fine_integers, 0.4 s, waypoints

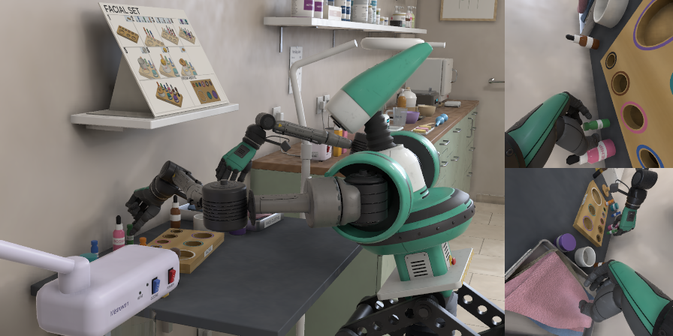R 615 -261 892, 34 -28 -90, 25 95 -20, 26, tips 15 26 124, 21 68 125, 4 67 125, -13 67 122, -27 70 109. L 747 98 833, 50 33 -80, -54 84 1, 18, tips 15 -24 124, 16 -70 126, 6 -43 74, -10 -40 66, -21 -39 60. Base. Camera -240 1652 1343, 38 -91 -18, -92 -39 2
61530,-26097,89187,2981,27207,-3444,2593,1476,2636,12414,2103,6752,12523,424,6706,12532,-1284,6745,12169,-2745,6956,10936,74662,9822,83258,-7043,24103,2522,1788,1532,-2359,12404,1559,-6952,12550,646,-4341,7411,-961,-4001,6585,-2096,-3878,5957,0,0,0

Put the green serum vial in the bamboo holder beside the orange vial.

61613,-26097,89159,2977,27209,-3445,2594,1516,2612,12397,2098,6693,12520,422,6699,12535,-1288,6751,12166,-2744,6921,10939,75138,10239,82658,-7046,24093,2513,1800,1559,-2424,12408,1548,-6934,12545,665,-4363,7401,-964,-4006,6583,-2072,-3871,5962,20,-61,6
